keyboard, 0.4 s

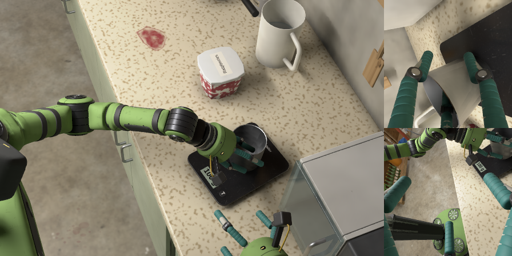R 122 1061 465, -42 40 81, 89 0 46, 102. L 192 1238 712, 76 66 -1, -59 67 -44, 50. Camera 1319, 3 84 54, 100 -4 0

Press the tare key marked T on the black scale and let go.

L> a5 r13 s2
